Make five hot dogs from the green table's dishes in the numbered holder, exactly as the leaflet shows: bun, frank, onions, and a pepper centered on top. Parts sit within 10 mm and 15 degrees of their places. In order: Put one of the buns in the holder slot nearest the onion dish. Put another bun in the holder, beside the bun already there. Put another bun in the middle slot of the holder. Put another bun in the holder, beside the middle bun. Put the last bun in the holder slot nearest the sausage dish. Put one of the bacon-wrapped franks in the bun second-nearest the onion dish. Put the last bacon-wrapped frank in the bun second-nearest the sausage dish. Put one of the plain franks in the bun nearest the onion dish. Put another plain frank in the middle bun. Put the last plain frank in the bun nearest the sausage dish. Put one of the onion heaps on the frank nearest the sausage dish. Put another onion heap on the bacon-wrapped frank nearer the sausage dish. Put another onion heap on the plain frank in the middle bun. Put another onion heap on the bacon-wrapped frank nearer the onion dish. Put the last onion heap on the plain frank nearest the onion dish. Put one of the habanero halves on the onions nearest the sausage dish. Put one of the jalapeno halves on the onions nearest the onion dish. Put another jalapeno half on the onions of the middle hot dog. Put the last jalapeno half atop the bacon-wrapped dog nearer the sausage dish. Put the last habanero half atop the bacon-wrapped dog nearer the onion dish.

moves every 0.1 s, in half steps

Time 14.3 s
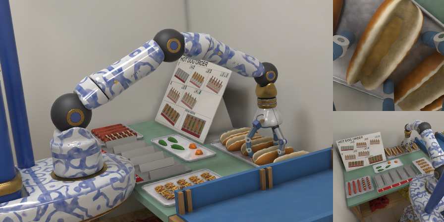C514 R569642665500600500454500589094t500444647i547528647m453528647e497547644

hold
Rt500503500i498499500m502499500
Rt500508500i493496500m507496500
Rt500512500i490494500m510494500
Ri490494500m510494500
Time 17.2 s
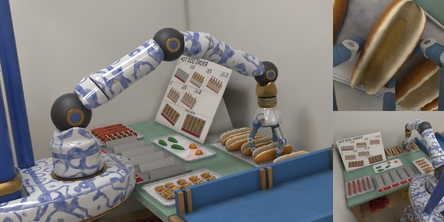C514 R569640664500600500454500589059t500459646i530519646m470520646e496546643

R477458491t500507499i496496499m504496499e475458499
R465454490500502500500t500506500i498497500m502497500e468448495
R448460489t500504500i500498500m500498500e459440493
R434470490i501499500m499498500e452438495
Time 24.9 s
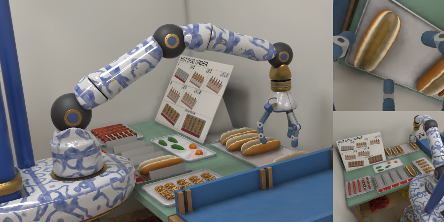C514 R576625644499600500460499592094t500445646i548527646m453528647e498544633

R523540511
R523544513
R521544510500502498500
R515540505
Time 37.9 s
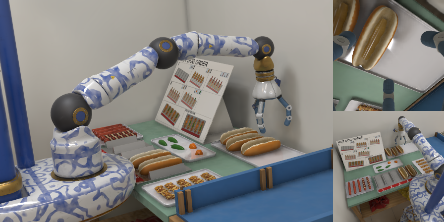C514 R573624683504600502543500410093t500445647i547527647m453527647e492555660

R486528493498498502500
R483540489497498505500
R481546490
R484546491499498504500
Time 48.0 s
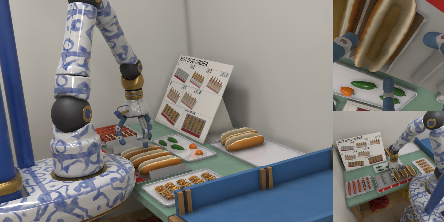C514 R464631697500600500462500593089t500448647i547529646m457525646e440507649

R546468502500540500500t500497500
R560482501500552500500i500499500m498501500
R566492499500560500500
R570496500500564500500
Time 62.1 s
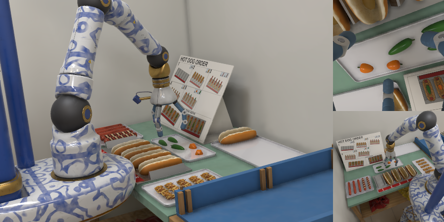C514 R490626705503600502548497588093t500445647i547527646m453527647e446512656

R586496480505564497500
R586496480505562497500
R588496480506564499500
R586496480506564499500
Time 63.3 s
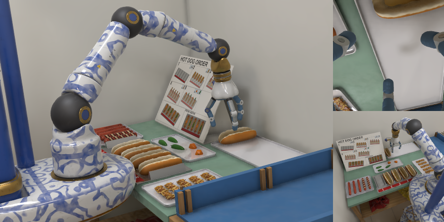C514 R543624701508600506593495463093t500445647i547527646m453527647e467530667

R552498550508562498500
R551498554508564500500
R549498554508562500500
R544498549508556500500
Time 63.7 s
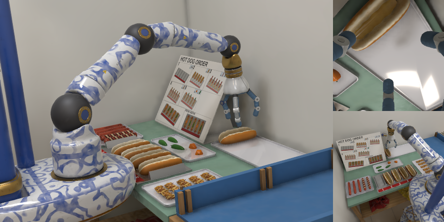C514 R554624712509599506566499425093t500445647i547527646m453527647e475544673

R536498543508548498500
R527498531508534498500
R517500519506520499500
R508500508502510500500
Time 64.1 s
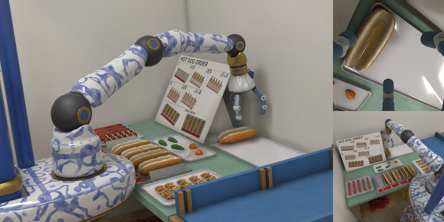C514 R559623717511599508547502412093t500445647i547527646m453527647e481554673

hold
hold
hold
R496504499500500502500
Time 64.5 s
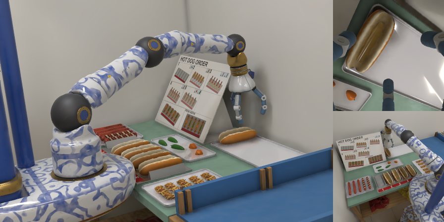C514 R559624717511599508546502411093t500445647i547527646m453527647e481555674

R491514496501502506500
R482528494500504510500
R478540493499506515500
R476546493499506515500
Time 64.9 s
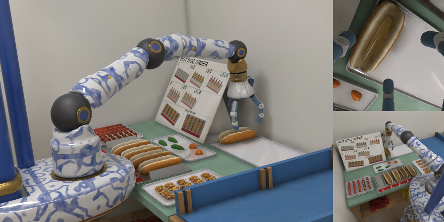C514 R556629717504600508544505410093t500445647i547527646m453527647e482556674

R480546492499504513500
R485542495500502508500
R493536495499502504500
R498530498e500518508
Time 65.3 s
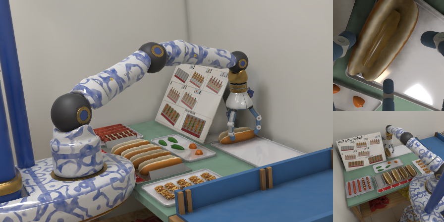C514 R552639715498600507541507409093t500445647i547527646m453527647e483559674

R500522500e499514506
R500516500e500508502
R500510498t500503500i497498500m502499500e500504502
R498504502t500509500i492496500m507496500e500502502
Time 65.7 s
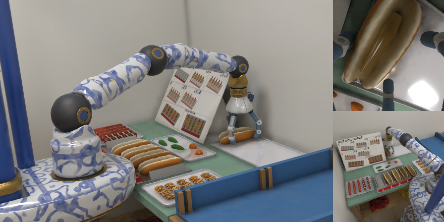C514 R552642715498600507541507409091t500446647i546526646m453527647e483562675

R497500505t500501500i489494500m510494500e501504504
R499500504t500498500i489494500m510494500
R497500505t500502500i498499500m502499500
R497498505t500511499i494496499m506497499
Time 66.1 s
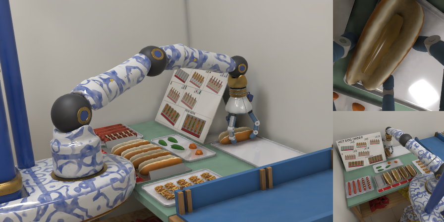C514 R552642717498600507541507409076t500449647i537522646m462522647e482562676

R497498505t500517498i489493497m512493497
R497500505t500517497i485490496m516491496
R497500507t500518497i484489496m515490496
Rt500518497i486490496m513490496
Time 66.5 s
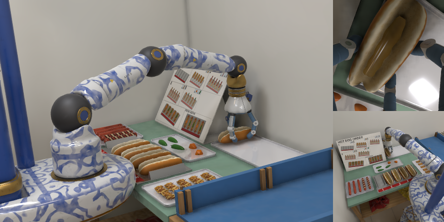C514 R551642718498600506541507409060t500456646i528520645m472520645e482563676

R499498504
Rt500515497i492491497m507493498
Rt500511498i496493499m503495499
Rt500508499i500496500m499497500
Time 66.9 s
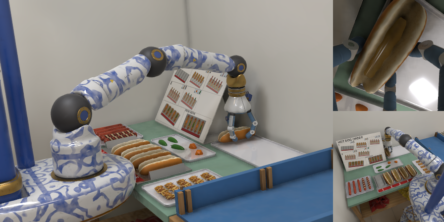C514 R551642718498600507541507409054t500459646i526519645m474518645e482563676

Rt500505499i503498501m497498501
Rt500503500i504499501m495500501
Rt500502500i505499501m494500501
Rt500501500i506500501m493501501
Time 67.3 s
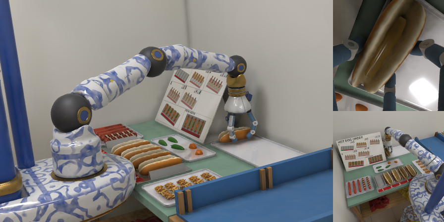C514 R551642718498600507541507409059t500458647i529519646m470520646e482563676

R498494500t500501500i506500501
R498488498i504500500
R493476495t500504499i499497499m501497499
R486466491t500507498i493495498m506495498
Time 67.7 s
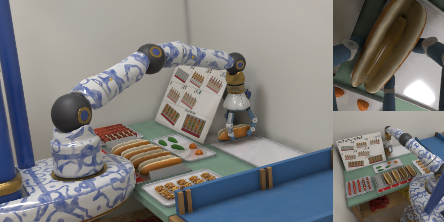C514 R550640718498600507541507409064t500458647i532520646m467521646e481561676

R478456484500496500500t500509498i491494498m508494498
R470454478500488500500t500509498i492494498m508494498
R466462469500474500500t500511498i491493498m509493498
R464472459500460500500t500510498i494494498m505495499
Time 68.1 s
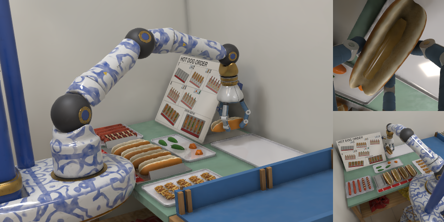C514 R543630712498600507554507416056t500459646i528520645m472518645e474548675

R464484449500448498500t500508499i497495499m501498500
R462494443499440496500t500506499i500496500m497499501
R462498441498436498500t500504499i501496500m496500501
R462498443498434498500t500503500i502497501m496500501
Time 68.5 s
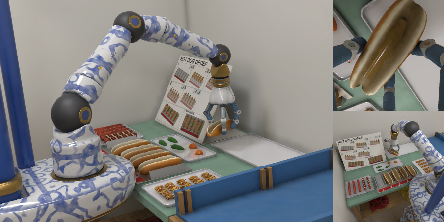C514 R535629700498600506585505448058t500459646i529520646m471519646e468534670

R458498452498434498500i503497501m496500501
R451498466498434498500t500502500m497500500e474460477
R442498487500436498500i502498499m497500500
R432498507500436498500i501499499
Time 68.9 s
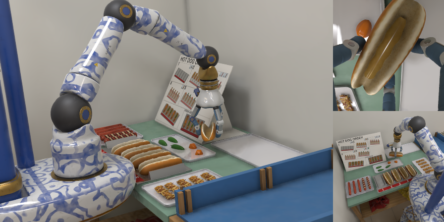C514 R524629695499600506600502494061t500459647i531519646m468520646e462524664

R424498526498434498500
R417498539498434498500t500504499i499498500m500498500
R415498542498436498500t500505499i497497500m503497500
R415498540500436498500t500506499i496496499m504496499
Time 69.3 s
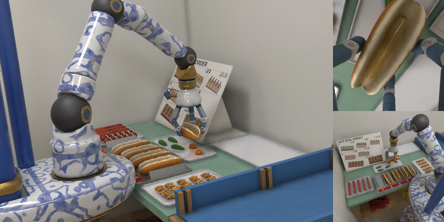C514 R506629703499600504591499542061t500459647i531520646m468520646e454519662

R415498542500434498500
R416498544498434498500t500505499i498497499m502497499
R415498542498436500500i499498500m500498500
R415498542500436500500t500504499i500498500m500499500
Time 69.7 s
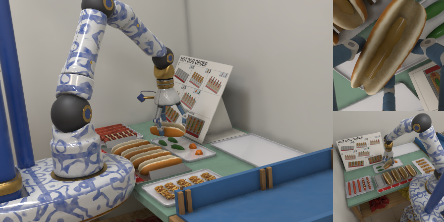C514 R490628711499600503565498576060t500459647i531520646m469520646e447516661

R415498542500436500500m500499500
R415498542498436498500
R415498542498436498500
R415498542498436500500e472502513
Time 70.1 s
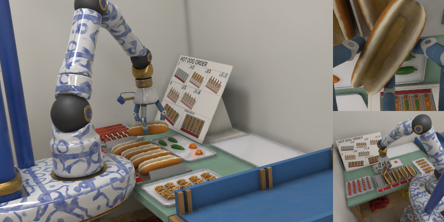C514 R469628721500600501515499599061t500459647i531520646m468520646e442515662

R415498542500436500500i499497500m501498500
R417498541500436500500
R424496538500442500500t500505499
R435498531498450500500i498497499
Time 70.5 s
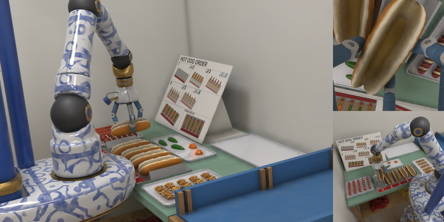C514 R452627729500600501470499595061t500459647i531520646m469520646e437516665

R452500523498464500500
R471500515500478502500t500504500i499497500
R487498507m500498500
hold
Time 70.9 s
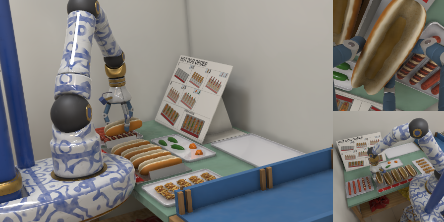C514 R446627732499600501457499590061t500459647i531520647m468520646e436517666

R500498500500500500500i500498499
Rt500503499m499498499
R500500498i501499500m499499500
R500506498t500502499m498499500
